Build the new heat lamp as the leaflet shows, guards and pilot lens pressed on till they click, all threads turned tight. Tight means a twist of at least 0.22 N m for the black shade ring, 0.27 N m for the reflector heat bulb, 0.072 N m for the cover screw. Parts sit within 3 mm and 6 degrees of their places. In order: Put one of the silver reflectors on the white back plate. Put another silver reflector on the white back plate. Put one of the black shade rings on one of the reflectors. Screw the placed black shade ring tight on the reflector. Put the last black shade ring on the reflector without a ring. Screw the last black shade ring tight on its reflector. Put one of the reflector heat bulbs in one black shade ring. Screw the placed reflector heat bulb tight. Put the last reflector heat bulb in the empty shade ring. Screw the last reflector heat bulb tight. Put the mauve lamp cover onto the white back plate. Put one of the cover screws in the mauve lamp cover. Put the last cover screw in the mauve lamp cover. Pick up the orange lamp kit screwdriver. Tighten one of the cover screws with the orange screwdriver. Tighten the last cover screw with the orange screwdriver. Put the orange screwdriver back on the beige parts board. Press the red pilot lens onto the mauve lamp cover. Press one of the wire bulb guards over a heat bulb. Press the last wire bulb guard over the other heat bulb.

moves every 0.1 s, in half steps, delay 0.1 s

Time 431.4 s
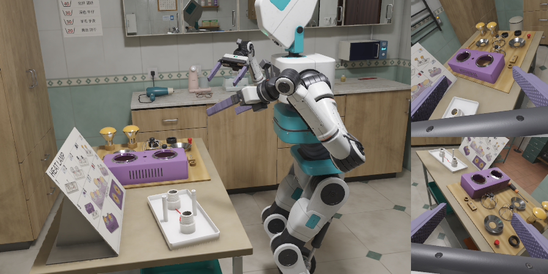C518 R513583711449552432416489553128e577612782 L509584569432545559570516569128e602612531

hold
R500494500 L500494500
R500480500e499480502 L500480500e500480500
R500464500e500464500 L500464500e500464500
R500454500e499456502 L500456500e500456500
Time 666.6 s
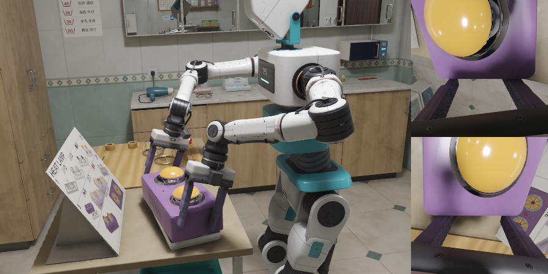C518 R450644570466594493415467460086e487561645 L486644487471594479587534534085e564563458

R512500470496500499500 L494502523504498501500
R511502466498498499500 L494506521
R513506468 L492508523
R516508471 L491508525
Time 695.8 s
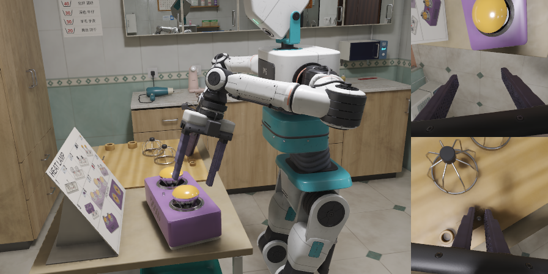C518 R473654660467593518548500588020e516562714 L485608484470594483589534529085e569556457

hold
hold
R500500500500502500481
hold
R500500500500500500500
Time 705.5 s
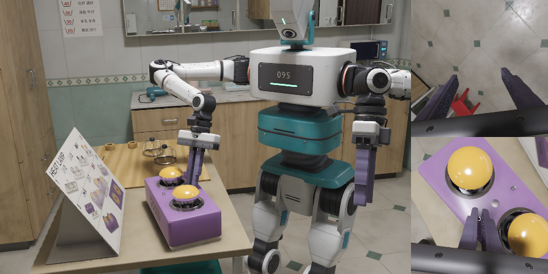C518 R482635532482593468412499548008e455556616 L581608446488594467549534580085e662556480

hold
R500492500
R502472499
R512450503502498501527
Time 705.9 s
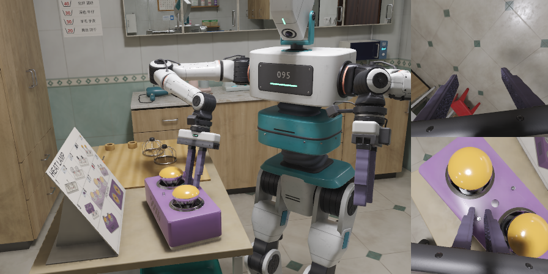C518 R482634532482593468412499548019e455556616 L581608446488594467549534580085e662556480

R533436517508492502500
R536434535516484502500
R507444558520480503500
R473458576520478503500
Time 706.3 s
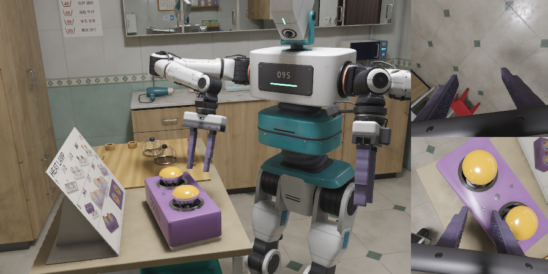C518 R487619539483595475408493539046e455547618 L581609446488594467549534580085e662556480

R445474581518480503500e499486581
R430490576518484503500e500498585
R423502572516486502500e504508586
R421508570512488501500
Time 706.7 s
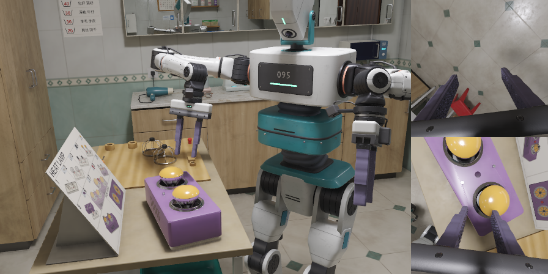C518 R475616554484597483404488526046e455546632 L581608446488594467549534580085e662556480

R419510569512490501500
R420512567512492501500
R420514567510492503500
R422516568510490503500
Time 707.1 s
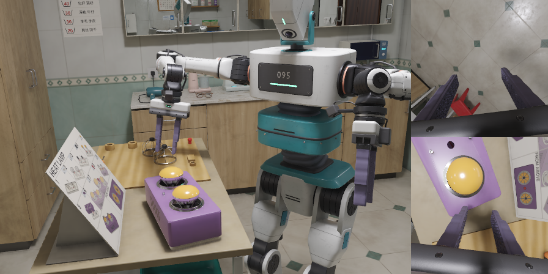C518 R455618571484598490402486516046e458551653 L581609446488594467549534580085e662556480

R422516568510490503500
R420518566508492502500
R422520566508492502500
R424520569508492502500
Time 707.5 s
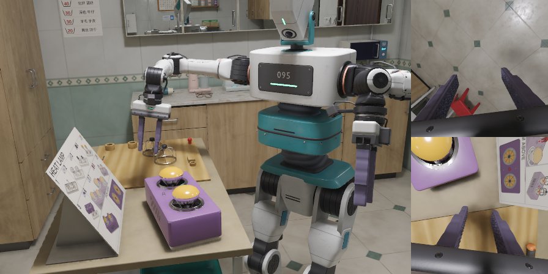C518 R437622586484599495402484508046e463555663 L581608446488594467549534580085e662556480

R424520569507492504500
R424520569507492504500
R426522569508494502500
R427522570510494503500
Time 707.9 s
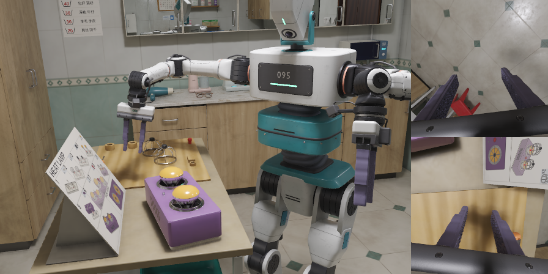C518 R420627602483599500401483502046e466558669 L581608446488594467549534580085e662556480

R427522572508492502500
R429522572508492502500
R431524573507492504500
R433524573507492504500
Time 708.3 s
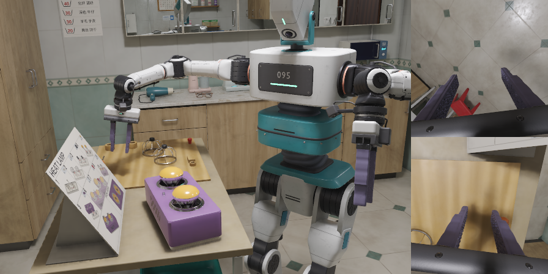C518 R406632616482598504402482496046e467558670 L581608446488594467549534580085e662556480

R434524576508494502500e497498497
R436524576508494502500e494496492
R439524575508492502500e492500492
R446524570505494503500e490502489
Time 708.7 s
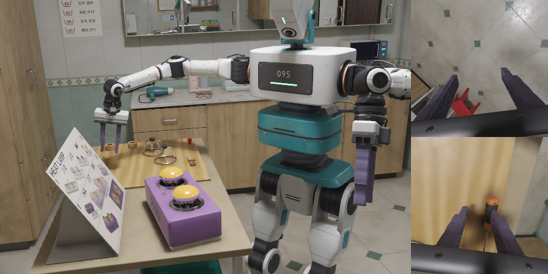C518 R390638635481598509402482488046e466558669 L581609446488594467549534580085e662556480

R458518555503496503500e492502490
R472510534503496503500e494502492
R488504513e497502497
R497500503e498500499
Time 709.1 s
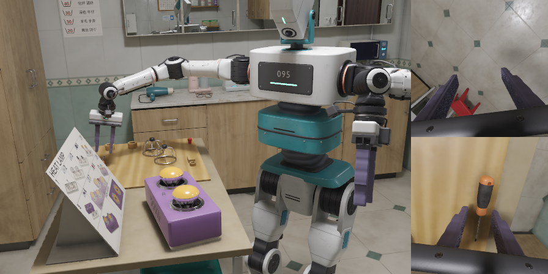C518 R384641644480597510403481485046e465559667 L581609446488594467549534580085e662556480

Re499500502
hold
hold
R494516500
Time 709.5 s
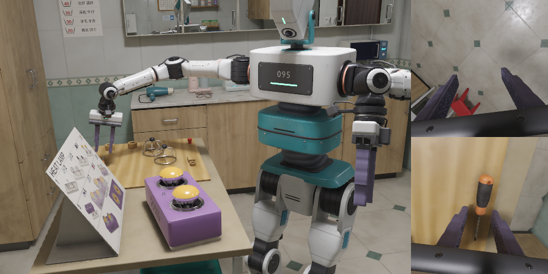C518 R384641644479597510403481485046e465559667 L581609446488594467549534580085e662556480

R489534501
R485546500502500499500
R485546502
R487540503
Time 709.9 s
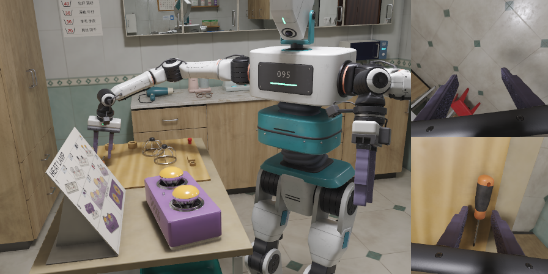C518 R381650644480597511403482485046e462561661 L581608446488594467549534580085e662556480

R491532502
R493528502
R495524503
R497514503
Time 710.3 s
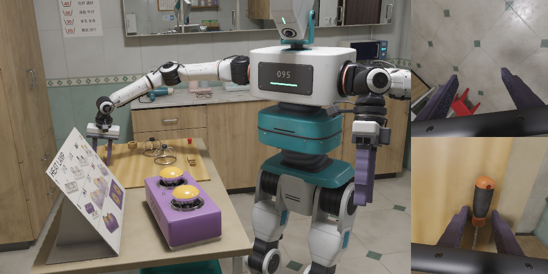C518 R379656645480597511403482485046e460564657 L581608446488594467549534580085e662556480

R498504499
hold
R500500500500500500460
R500500500500500500460
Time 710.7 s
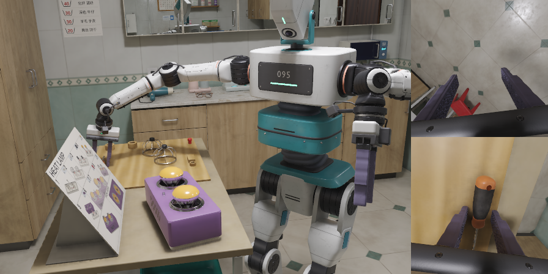C518 R379657645480597511403481485046e460564657 L581608446488594467549534580085e662556480

R500500500500500500460
R500500500500500500467
hold
hold
R500480500
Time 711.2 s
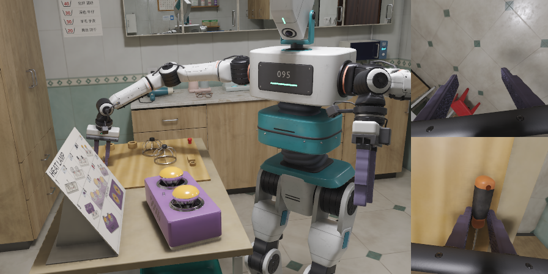C518 R379657645480597511403481485031e460564657 L581608446488594467549534580085e662556480

R500456500
R500434500
R502424501e509472521 Le499500502
R500432500
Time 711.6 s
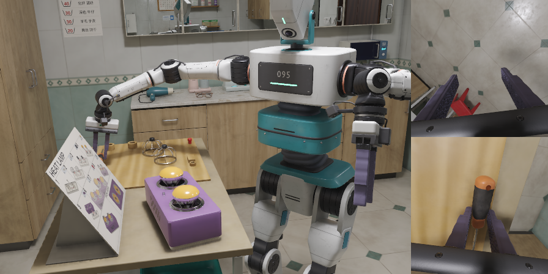C518 R379644645479597511403481485031e462559661 L581608446488594467549534580085e662556480

R500450500
R500474500
hold
R500498500
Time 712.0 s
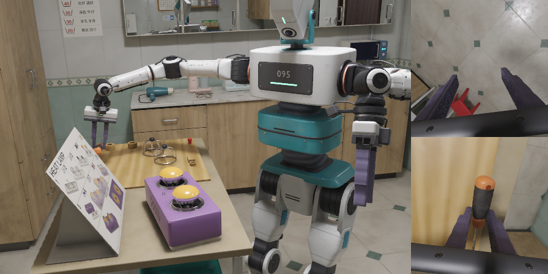C518 R379637645480597511403481485031e462558663 L581609446488594467549534580085e662556480

hold
R500500500 B500500499
B500500491
B500500475
R501500504 L498500501 B500500458
